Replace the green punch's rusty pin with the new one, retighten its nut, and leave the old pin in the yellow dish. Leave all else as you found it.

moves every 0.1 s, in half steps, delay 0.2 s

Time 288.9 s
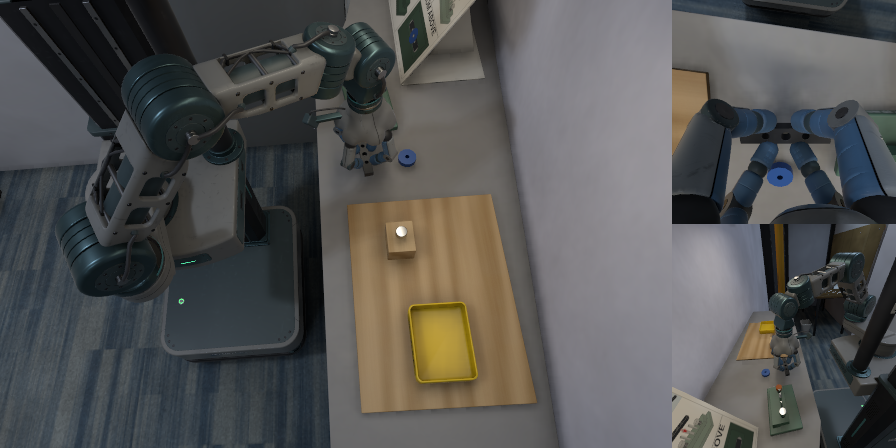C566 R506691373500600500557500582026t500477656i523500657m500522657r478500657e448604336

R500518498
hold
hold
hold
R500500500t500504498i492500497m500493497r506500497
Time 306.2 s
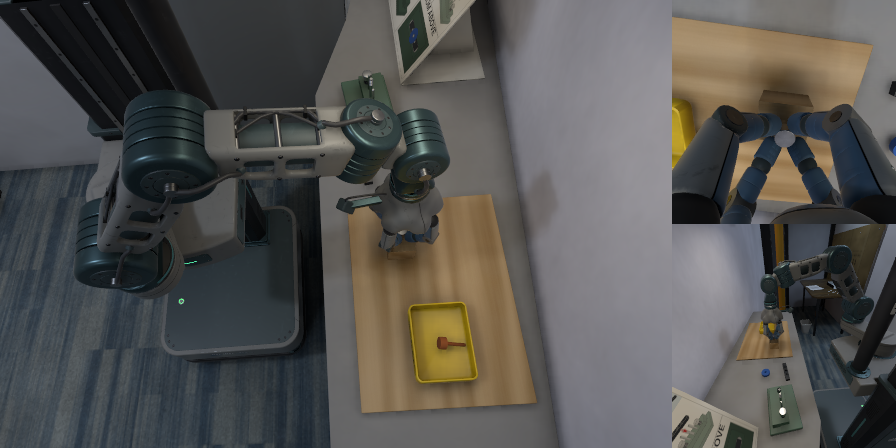C566 R521681328500600500557500582016t500483658i518500657m500518658r483500658e452598317

R497428517
R495436546
R488462586t500507497i490500495m499488494r512500494
R486486615t500508497i489500495m499487494r513500494
R484496625i490500495m499488494r512500494
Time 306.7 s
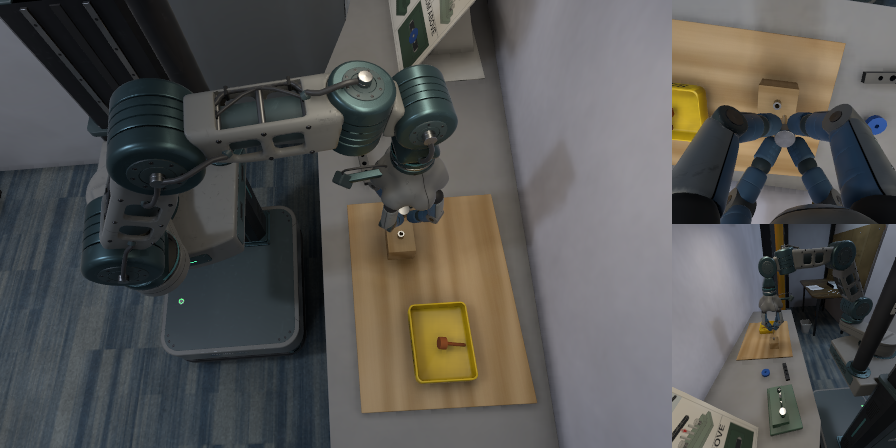C566 R521664334501600500557499582016t500483658i518500657m500518658r483500658e450594321

R484500625i489500495m499487494r513500494
R484500625t500508496i488500494m499486493
R484500625m499486493
R484500625m499486493r513500493
R483500622m499487494
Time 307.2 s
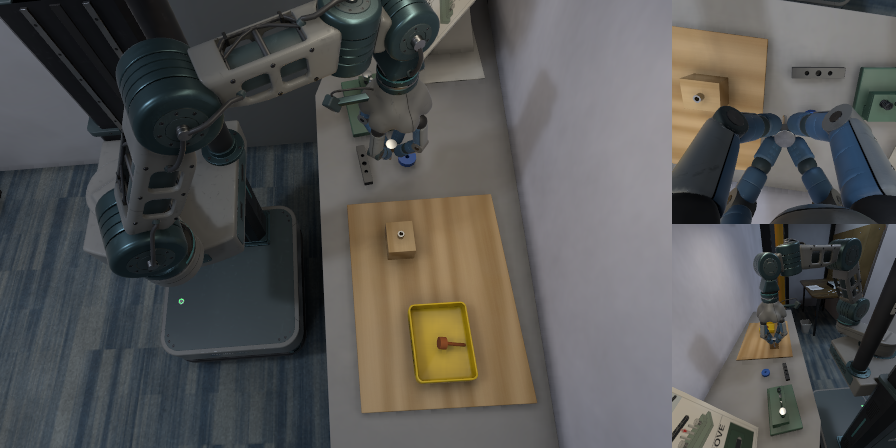C566 R517663364500600500557500582015t500483658i518500657m500518658r483500658e452594332

R484500615
R487506600e522520559
R490518582
R492534553t500507496i490500494m499488494r512500494
R497546525t500506497i491500495m499489495r510500495
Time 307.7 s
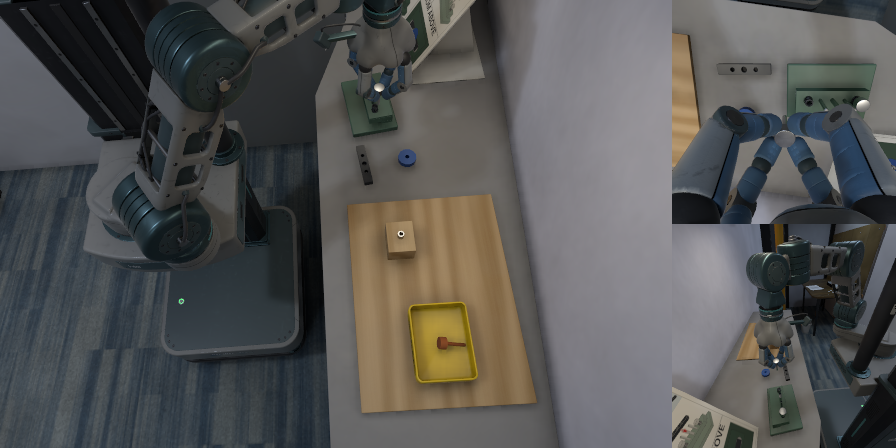C566 R513663395500600499557500582015t500484658i518500657m500518658r483500657e457597349

R499548506i492500496m499490495
R500536498t500507497i490500496m499488495r511500495
R500520498t500506497i491500496m499490495r510500495
Rt500506498i492500497m499490496
Rm499490495
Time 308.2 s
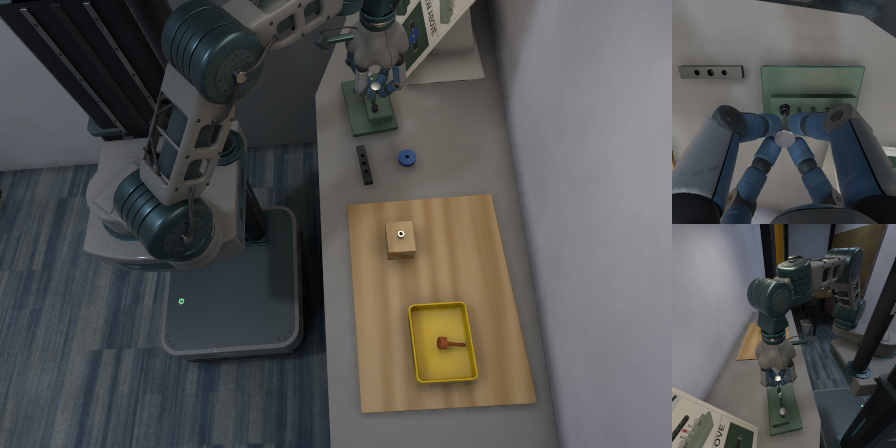C566 R512674402500600500557500582016t500483657i518500657m500518658r483500657e459600354

R498500500m499490495
Ri492500496m499490495
Rm499490496
R500504500m499490496
R500510500m499490496
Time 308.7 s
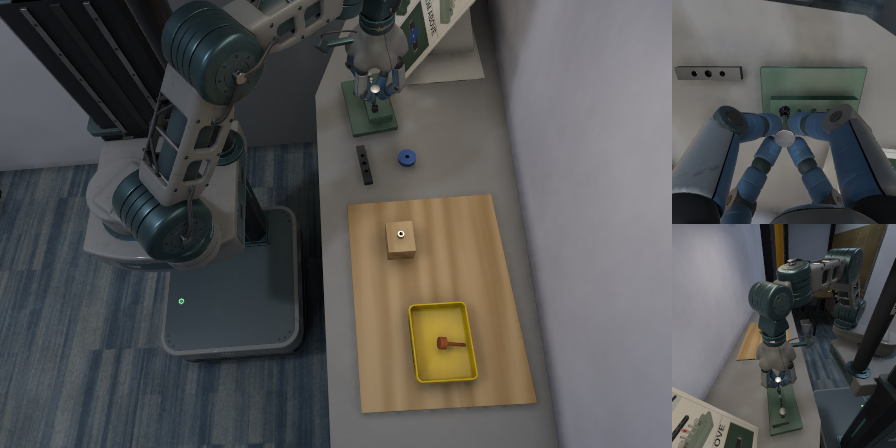C566 R512675402500600500557500582016t500483658i518500657m500518658r483500657e459600353

R500516500m499490495
R500518500m499490495
R500518500m499490495
R500516500m499490495
R500516498m499490495
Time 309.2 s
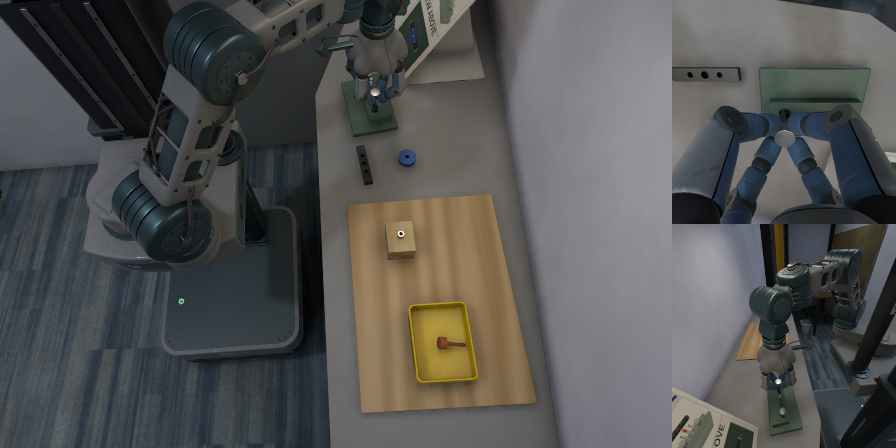C566 R512678402500600500557500582016t500483658i518500657m500518658r483500657e459601354

R500514498m499490495
Rm499490496
Rm499490496
Rm499490496
R500500500m498490495
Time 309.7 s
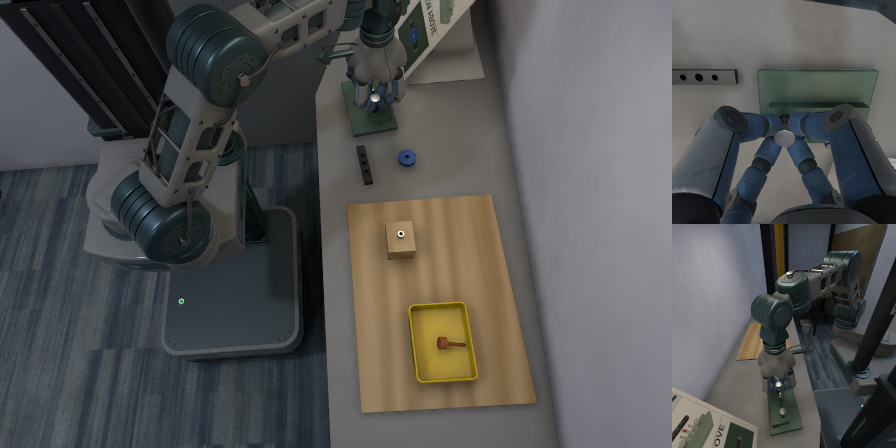C566 R512681402500600500557500582016t500483658i518500657m500518658r483500657e460602354

Rm498490495
R500504500m498490495
R500512500m498490495
R500518500m498490496
R500516500m498490496
R498510500m498490496
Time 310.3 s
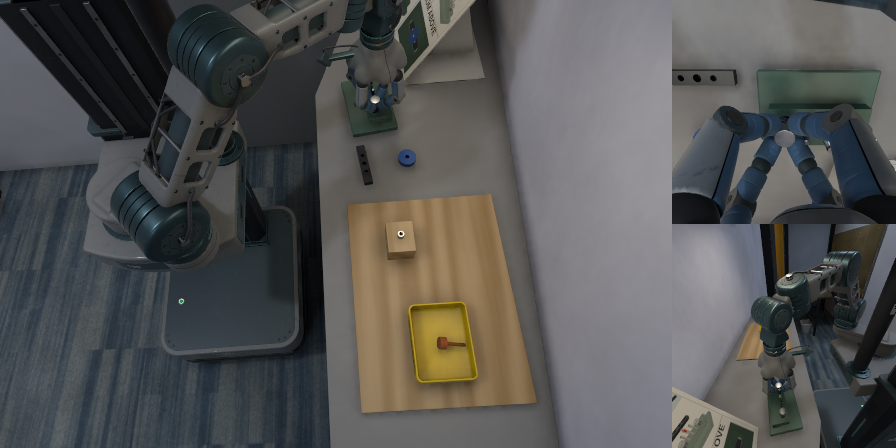C566 R512683402500600500557500582016t500483658i518500657m500518658r483500657e460602354

R498504500m498490495
Rm498490495
R500500500m498490495
Rm498490495
Rt500504498i494500497m499493497r508500497
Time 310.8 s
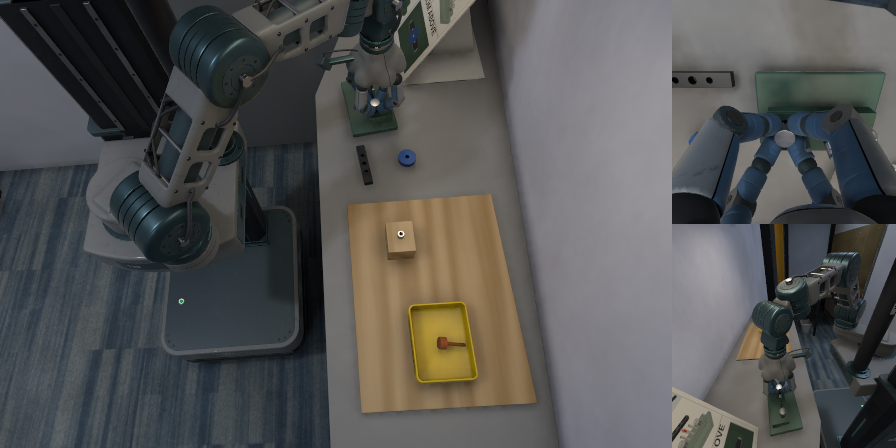C566 R512685402500600500557500582016t500483658i518500657m500518658r483500657e460603354

Rt500502499i498500499m500497499r503500499
Rt500499500i501500500m500501500r499500500
Rt500497500i503500500m500503500r497500500
Rt500495500i505500500m500505500r495500500
Rt500485499i515500500m500515499r485500499
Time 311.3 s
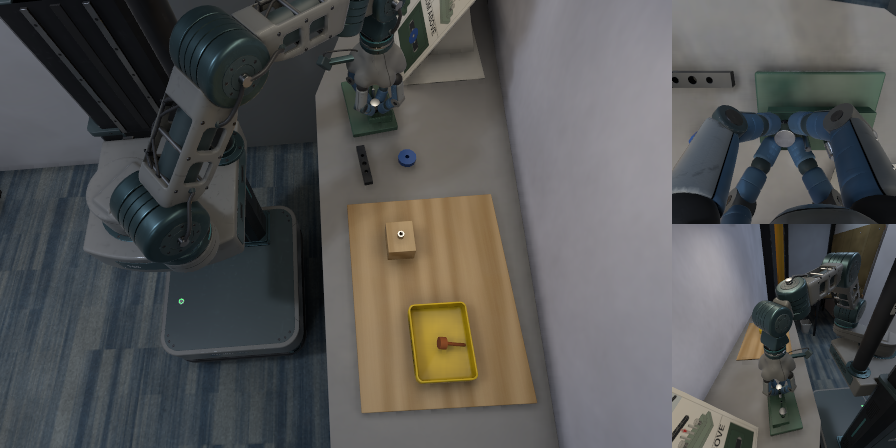C566 R512685402500600500557500582018t500482658i520500658m500520658r482500658e460603354

Ri511500500m500512500r487500500
Rt500491500
Rt500498500m500502500
hold
R500498500
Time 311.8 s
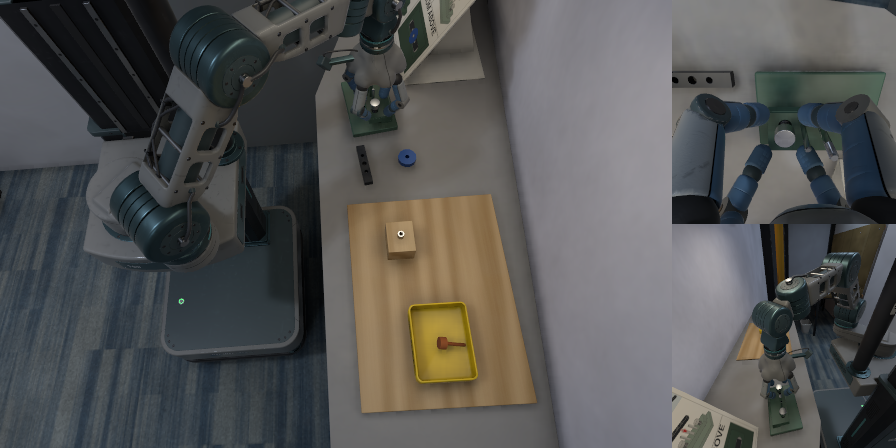C566 R512685402500600500557500582046t500467657i532500657m500533658r467500658e460603354

R500496500
R500492500
R500478500
R500462500
R499442496
R495432485
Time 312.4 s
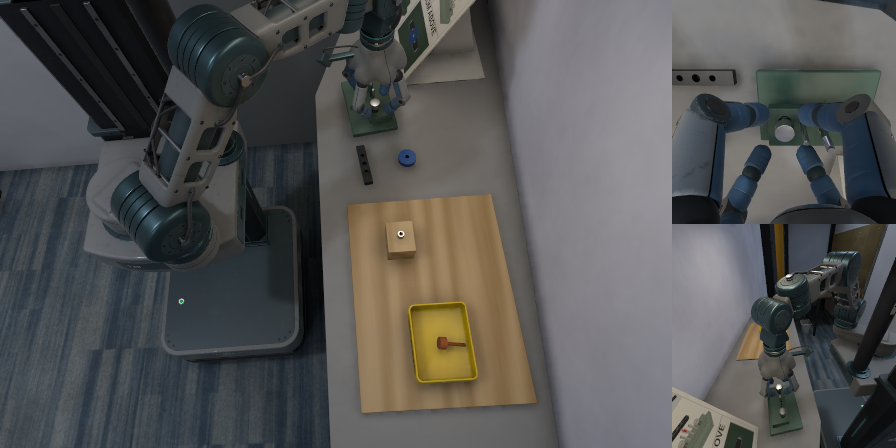C566 R512682402500600500557500582046t500467657i532500657m500532658r467500658e460602354

R488452449
R481482414
R477504392
R477518392
R481540416
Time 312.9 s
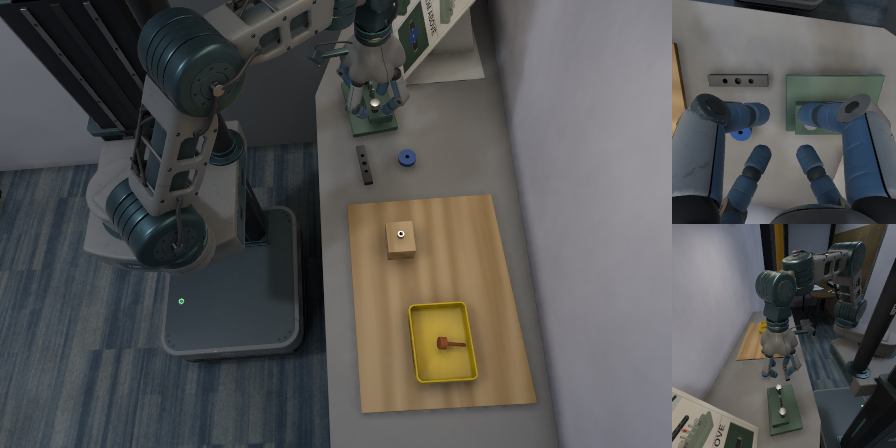C566 R509671389501600500557499582046t500467657i532500657m500532658r467500658e455597346

R487558443
R495564473
R498556490
R500540498
R500524500
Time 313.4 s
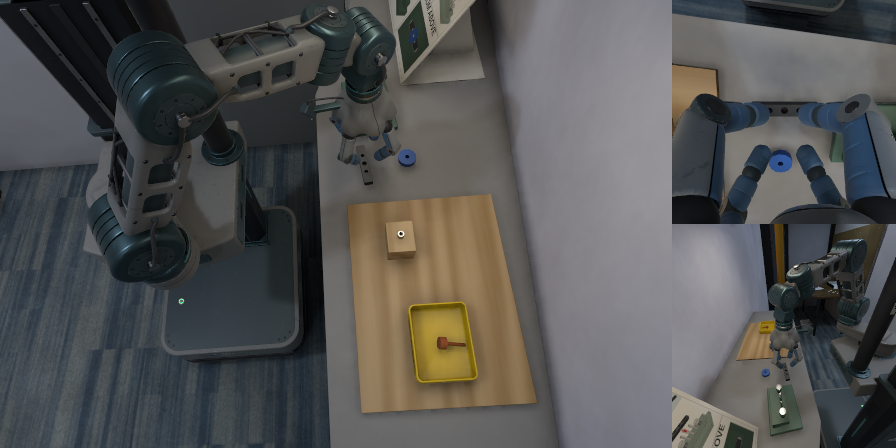C566 R506684373500600500557500582046t500467657i532500657m500532658r467500658e448595335

hold
R500502498
hold
hold
hold
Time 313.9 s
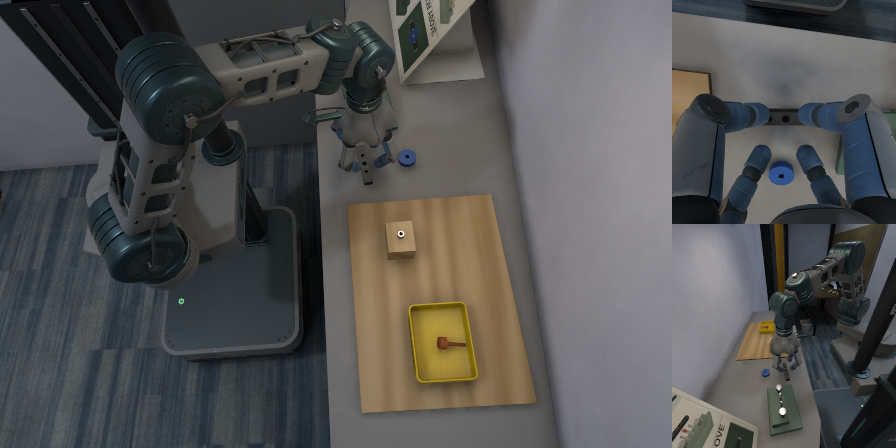C566 R506688373500600500557500582046t500467657i532500657m500532658r467500658e450596336

R498514502
R499526504e507514505
R501534504e509516506
R500534502e511514506
R498530500e507508505
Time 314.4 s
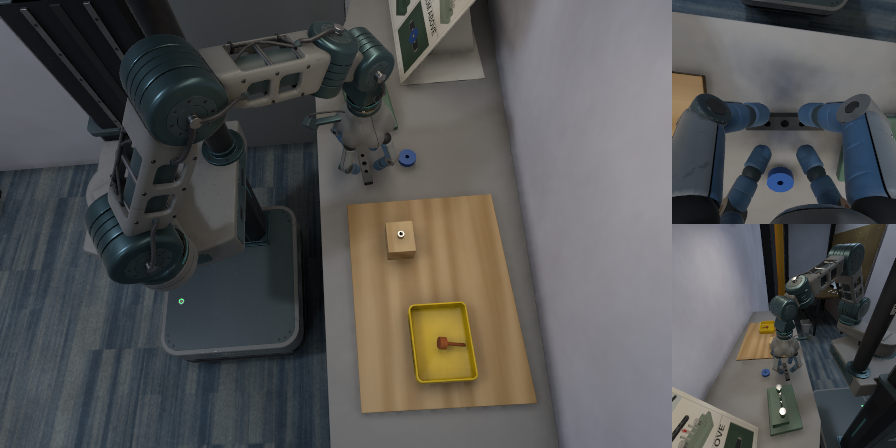C566 R506692373500600500557500582046t500467657i532500657m500532658r467500658e450597336

R498520500e507506503
R500508500e502502500
R500502500e500502502
Re500502500
hold
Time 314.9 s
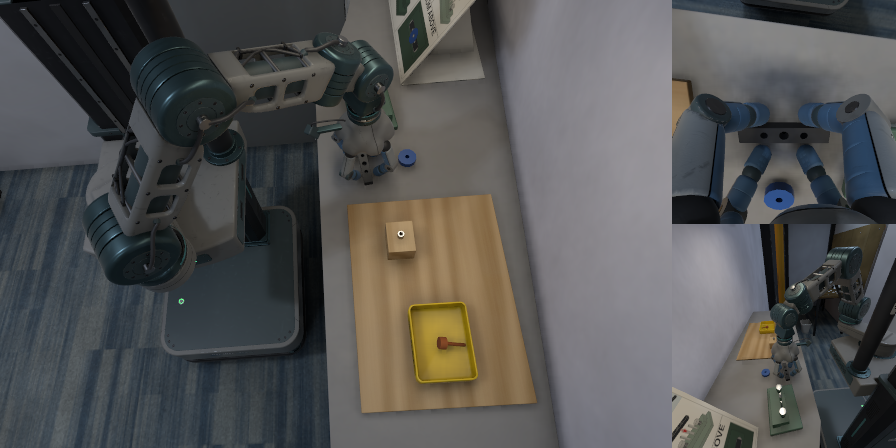C566 R506697373500600500557500582046t500467657i532500657m500532658r467500658e452599338

hold
Rt500505500i495500500m500494500r506500500
hold
Rt500505500i495500500m500494500r506500500
Rt500505500i495500500m500494500r506500500
Rt500505500i495500500m500494500r506500500
Rt500505500i495500500m500494500r506500500
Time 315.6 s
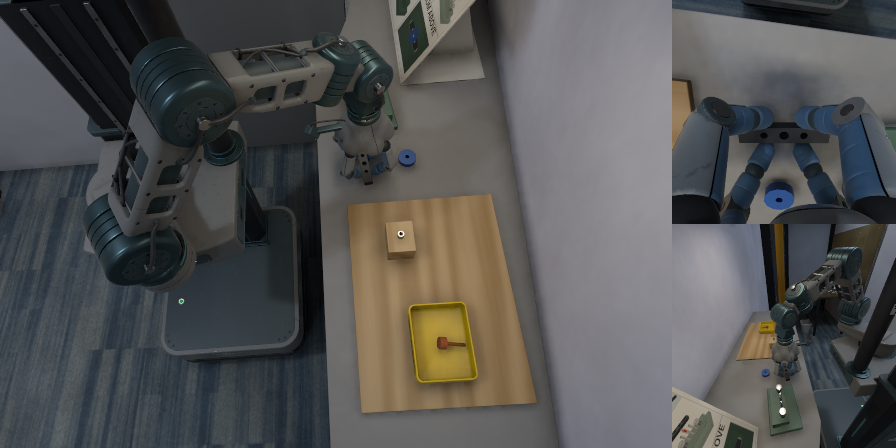C566 R506697373500600500557500582034t500473657i527500657m500526658r473500658e452600338

Rt500501499i499500499m500498499r502500499
Rt500504498i493500497m500492496r508500496
Rt500508496i487500494m500487493r513500493
Rt500510495i484500492m500484492r516500492
R500490500i485500493r515500493
R500472500t500509496
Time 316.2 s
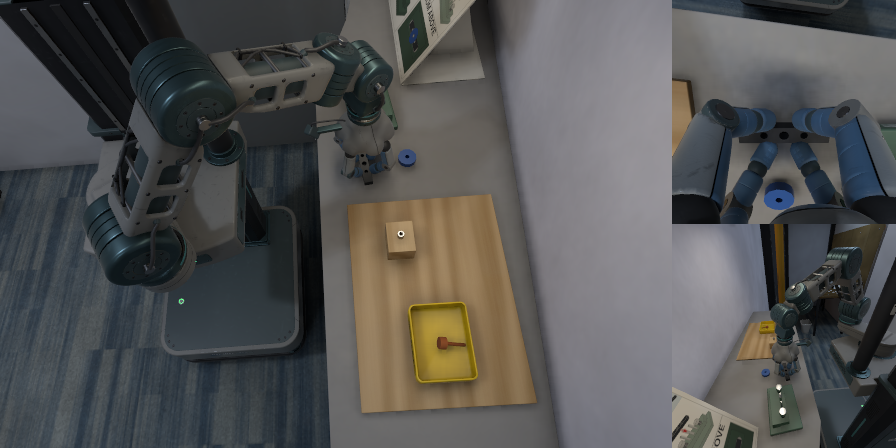C566 R506697373500600500557500582027t500476657i524500657m500522657r478500657e452600338

R500446500
R500416500
R501400514
R503400538
R508422570
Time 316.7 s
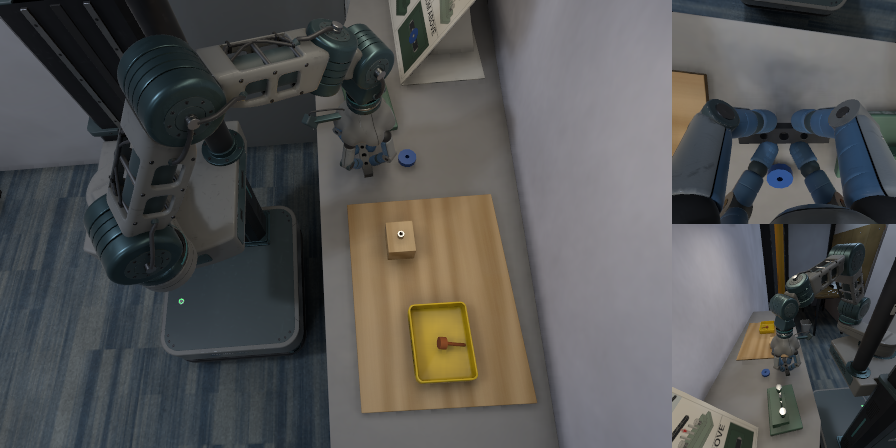C566 R506687373500600500557500582026t500477656i523500657m500522657r478500657e449596336

R511458600
R512486614
R512498612
R511500598
R509502578
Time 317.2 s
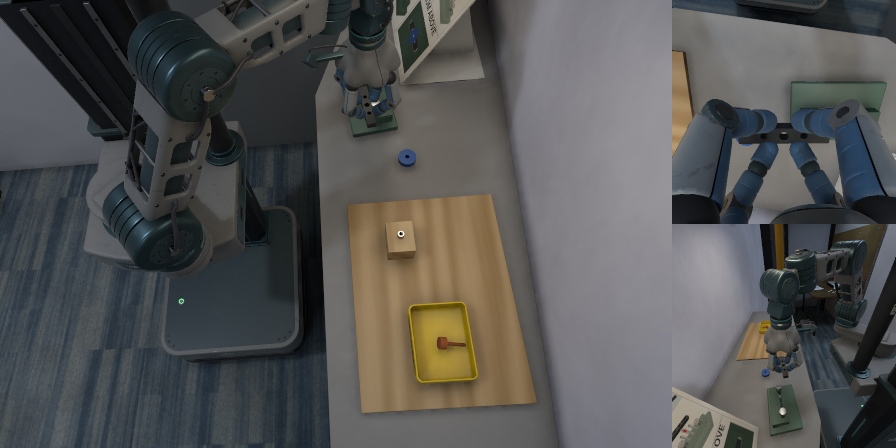C566 R508670393500600500557500582026t500477656i523500657m500522657r478500657e454596346

R507504556
R502510532
R501510516
hold
hold
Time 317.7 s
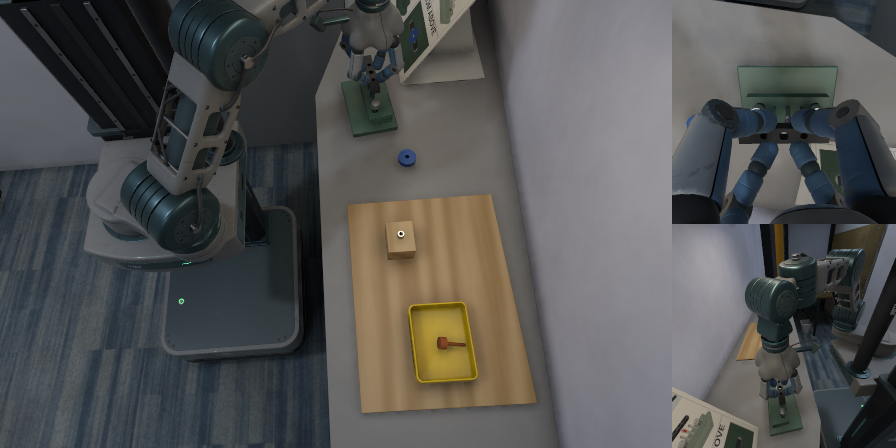C566 R510672412500600500557500582026t500477656i523500657m500522657r478500657e460601360

hold
R498504500
R500510500
R500512500
R500512500
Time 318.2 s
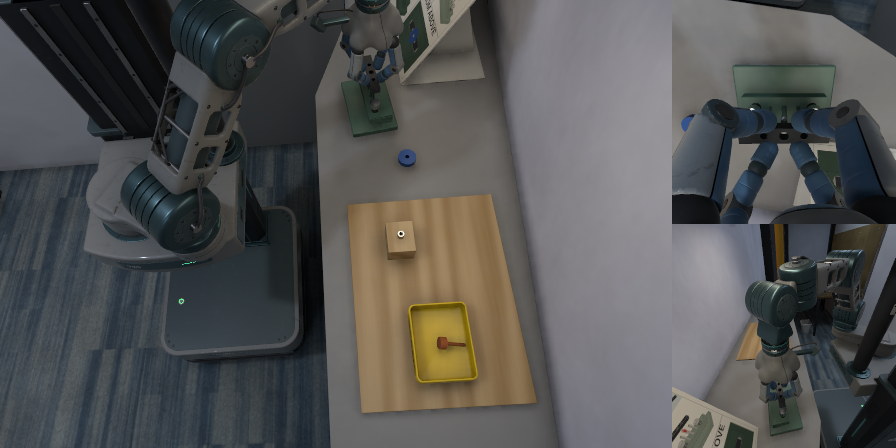C566 R510673412500600500557500582026t500477656i523500657m500522657r478500657e460601360

R498506500
hold
hold
hold
R500508500
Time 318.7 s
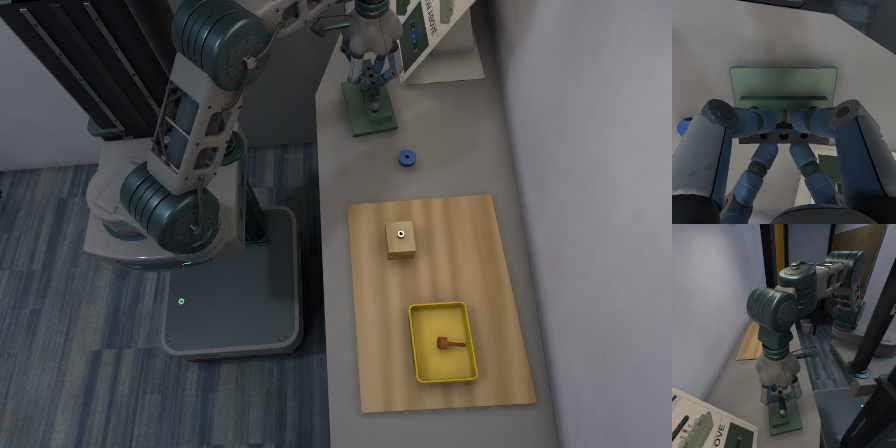C566 R510675412500600500557500582026t500477656i523500657m500522657r478500657e460602360

R500516500
R500520500
R500518498
R498516498
R498514500
R500508500500502500500
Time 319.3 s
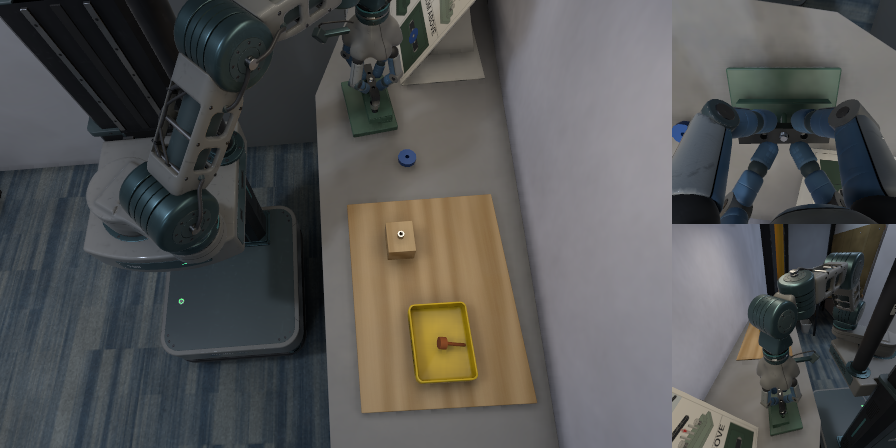C566 R510679412500600500557500582026t500477656i523500657m500522657r478500657e461603361

hold
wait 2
Rt500504499i493500497m500493497r507500497
Rt500500501i501500500m500501500r499500500
Rt500498500i502500500m500502500r498500500
Rt500496499i504500500m500504500r496500500
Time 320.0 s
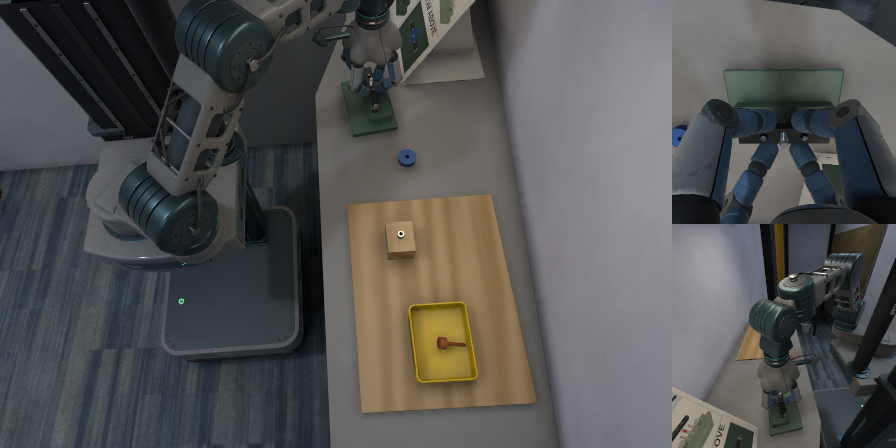C566 R510681412500600500558500582027t500476657i524500657m500522657r478500657e461603361

Rt500489500i510500500m500512500r488500500
Rt500486500i513500500m500515500r486500500
Rt500492500i509500500m500510500r490500500
Rt500498500i504500500m500504500r496500500
R500498500
R500496500
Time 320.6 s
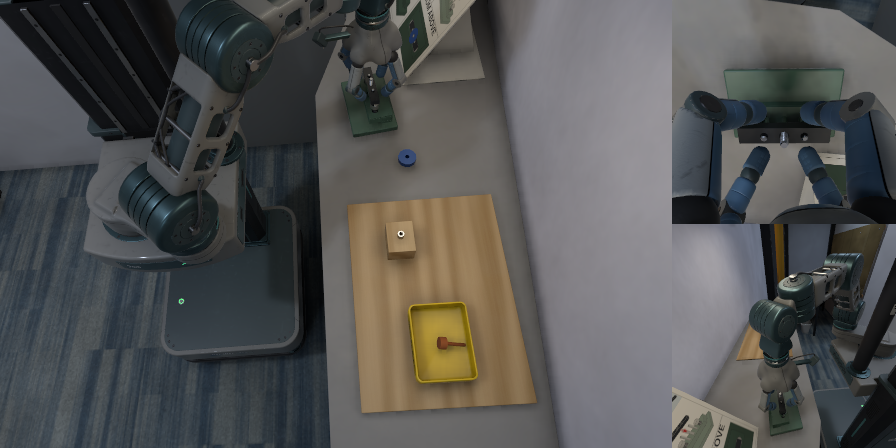C566 R510681412500600500558500582055t500463657i536500657m500536657r464500657e461603361

R498484500
R498468500
R504456491500488500500
R513452475500468500500
R523462453500444500500
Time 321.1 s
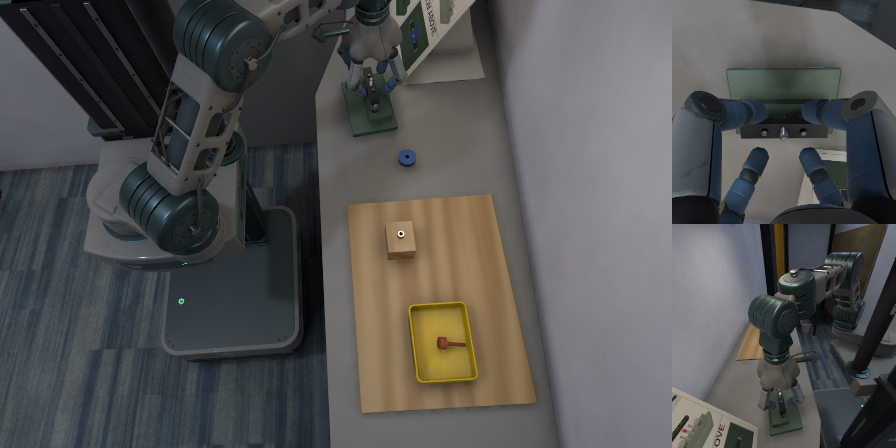C566 R510677412500600500558500582054t500464657i537500657m500537657r463500657e461602360

R532484433498420500500e506502466
R538502421498406500500e509508462
R539508419500402502500
R541508419500400500500
R541508419500400500500
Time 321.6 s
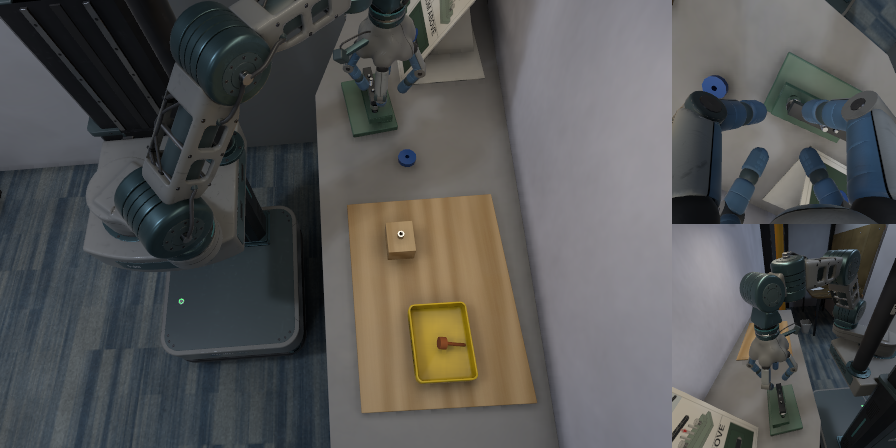C566 R517671399500600500505500600054t500464657i537500657m500537657r463500657e461601353

R536520426500408500500
R530540437500422500500
R520554457500446498500
R510556480500472498500
R503546495500490498500
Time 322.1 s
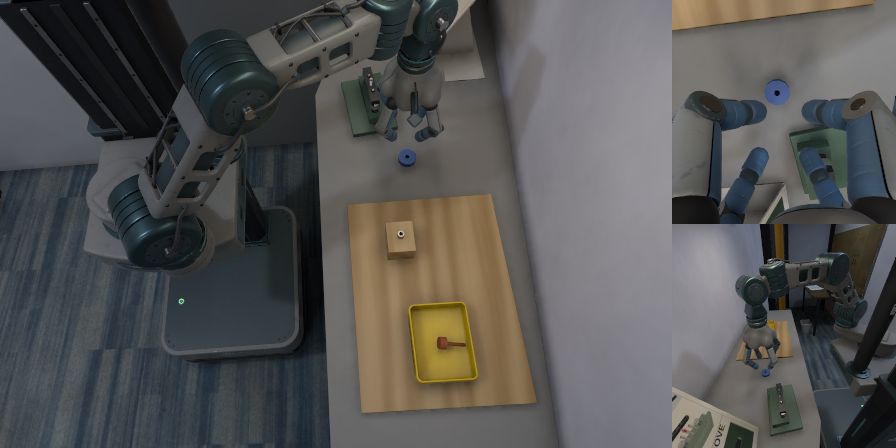C566 R527677378499600500426499567054t500464657i537500657m500537657r463500657e465604342

R500532498
R500518498
hold
hold
hold
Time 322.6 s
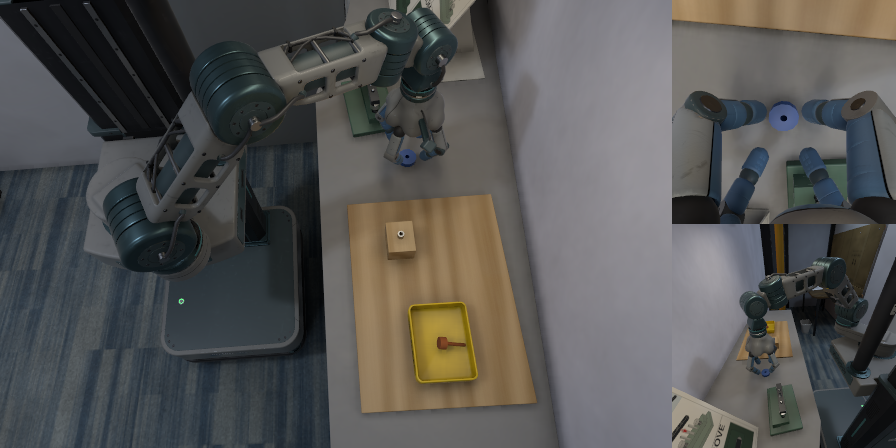C566 R528686376500600500421500561054t500464657i537500657m500537657r463500657e466606342

R498514500
R500530500
R500538500
R500538500
R498530500
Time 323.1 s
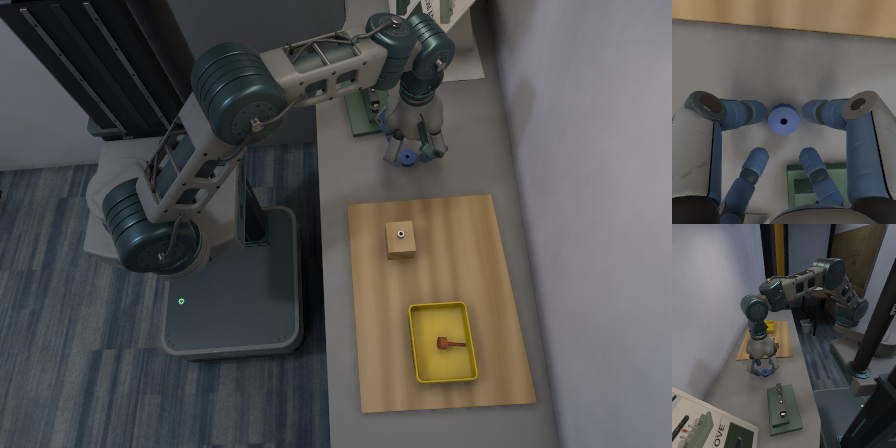C566 R528690376500600500421500561054t500464657i537500657m500537657r463500657e466607343

R500520500
R500510498
hold
R500500500
hold
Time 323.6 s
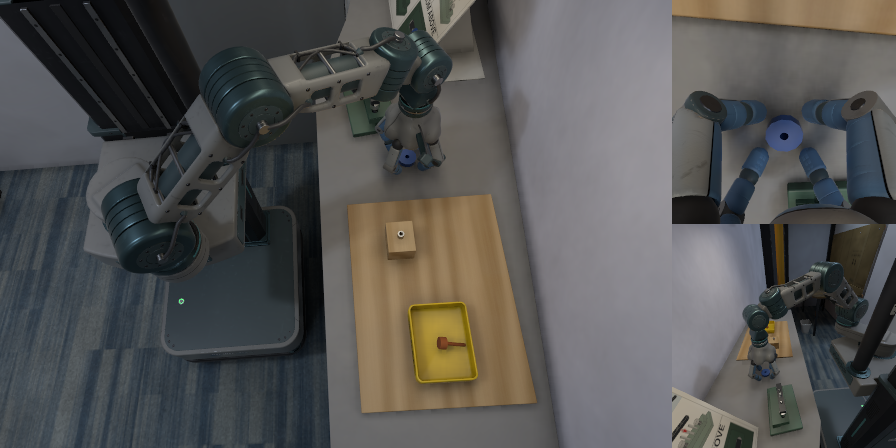C566 R528697376500600500421500561054t500464657i537500657m500537657r463500657e468609343

hold
Rt500504500i496500500m500496500r505500500
hold
Ri496500500m500496500
Rt500504500i496500500m500496500r505500500
Ri496500500m500496500
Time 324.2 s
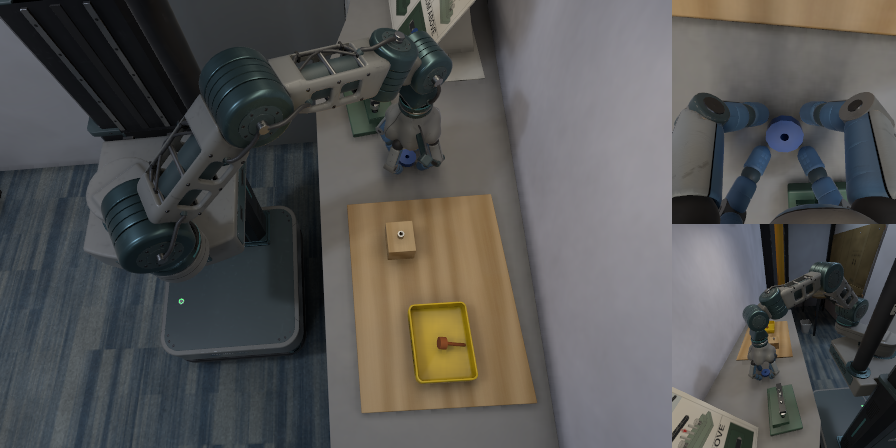C566 R528697376500600500421500561047t500467657i533500657m500533657r467500657e468609343

Rt500504500i496500500m500496500r505500500
Rt500504500i496500500m500496500r505500500
Ri496500500m500496500r505500500
Rt500504500i496500500m500496500r505500500
Rt500499500i501500500m500499500r499500500
Rt500503499i494500498m500494498r507500497
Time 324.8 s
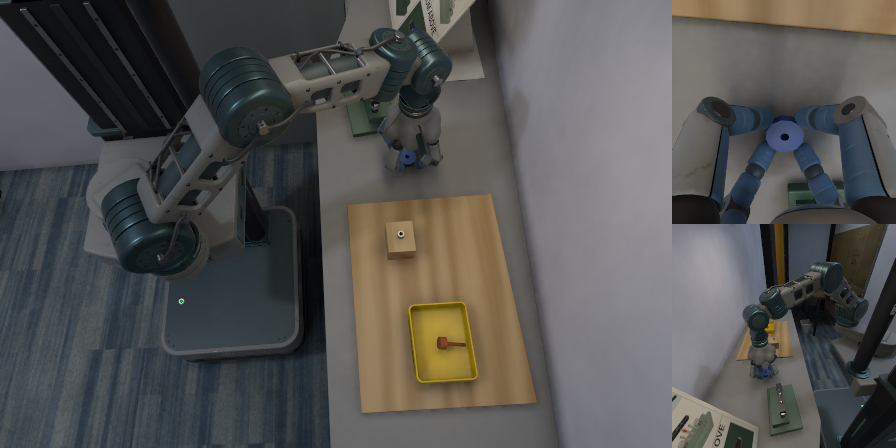C566 R528697376500600500421500561036t500473657i528500657m500528657r474500658e468609343

Rt500508496i487500494m500487494r514500493
Rt500512495i481500492m500482492r519500491
hold
R500490500
R500474500t500507497i486500494m500487494r514500494
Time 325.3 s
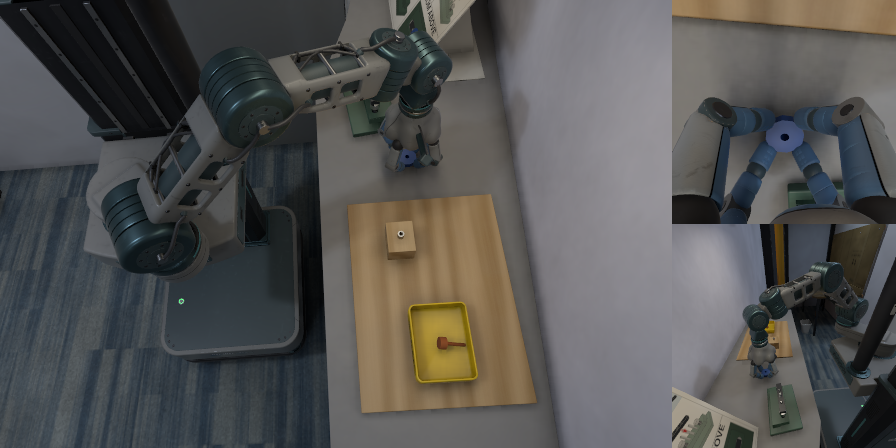C566 R528697376500600500421500561032t500475656i526500657m500526657r476500657e468609343

R500446500t500506498i489500496m500489496r511500496
R498418500
R494402511500486500500i488500495m500488495r512500495
R484402532498460500500t500508497i486500494m500486494r514500494
R474422554498434500500t500509496i484500493m500485493r516500493
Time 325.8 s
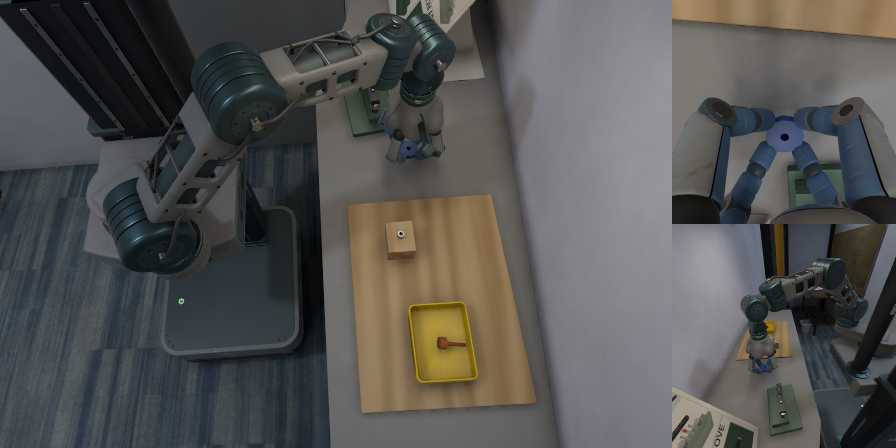C566 R528686376500600500421500561032t500475656i526500657m500526657r476500657e466606342

R463456572498414502500t500510496i483500492m500484492r517500492
R459484581500404502500
R459498583500400500500
R459500579500402500500e494510540
R462500575500408500500
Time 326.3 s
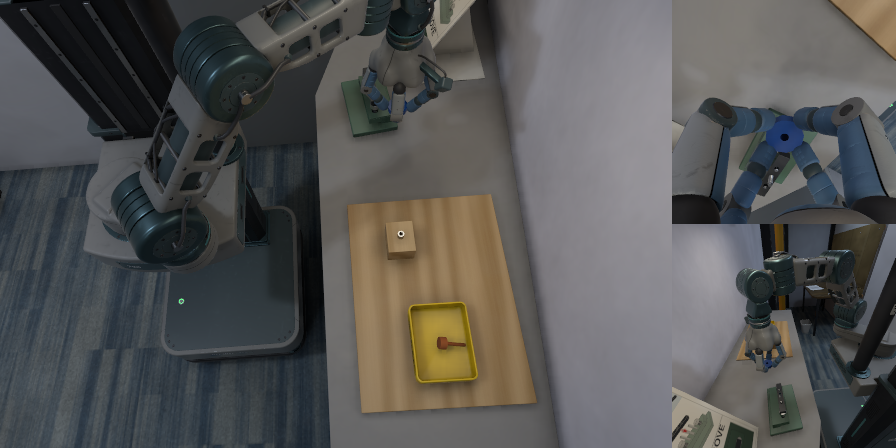C566 R521670390500600500400500504031t500475656i526500657m500525657r476500657e462601349

R473498558500428500500e500530531
R483500538500454500500e505570517
R487502519500474500500
R490504512500478500500
R493500516500480500500
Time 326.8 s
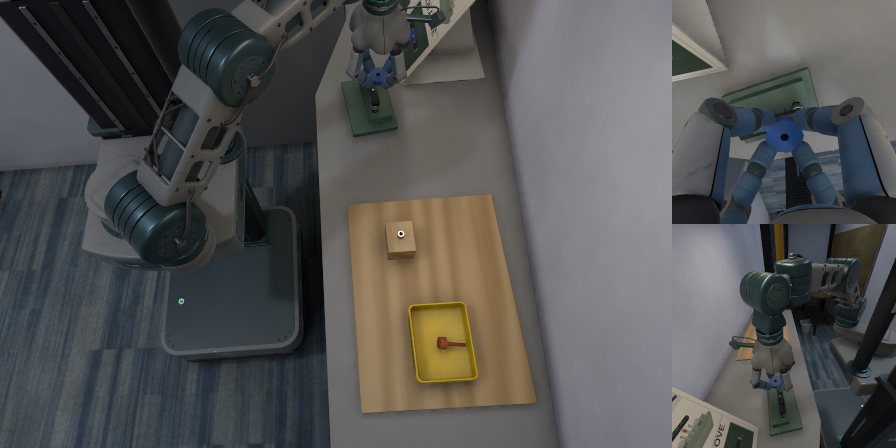C566 R513669408500600500421500438031t500475656i526500657m500525657r476500657e461609357

R491506514500482500500t500508497i485500494m500486494r515500493
R493512514500484500500t500506498i489500496m500490496r511500495
R494514509500488500500
hold
R498502502502498500500i488499495
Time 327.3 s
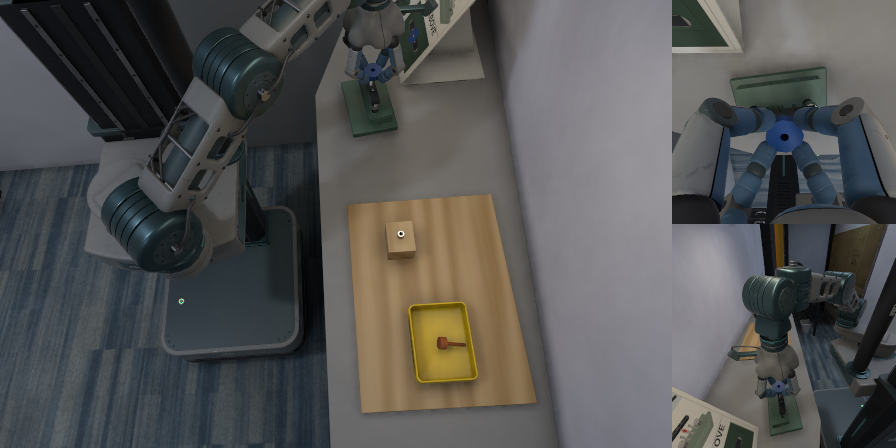C566 R511671411500600500434500425032t500475657i526500657m500525657r476500657e463616359

hold
hold
R498504500
R498508500
R498512500
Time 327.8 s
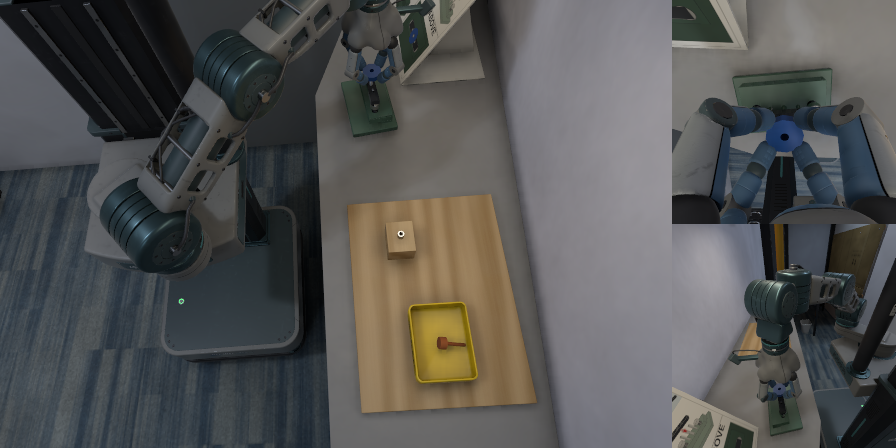C566 R510672412500600500436500423032t500475657i526500657m500526657r476500657e462616359

R500512500
hold
R500502500
R500500500
hold
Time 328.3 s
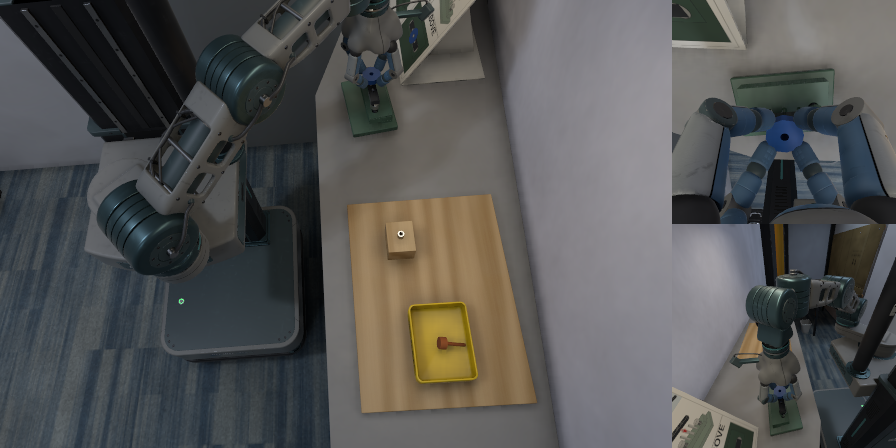C566 R510674412500600500436500423032t500475657i526500657m500526657r476500657e462618359

hold
R500506500e508506500
R500512500e510512500
R500512498500506500500e508510498
R500506500500514500500
R500502500500530500500t500507497i488499495m500488495r512499495
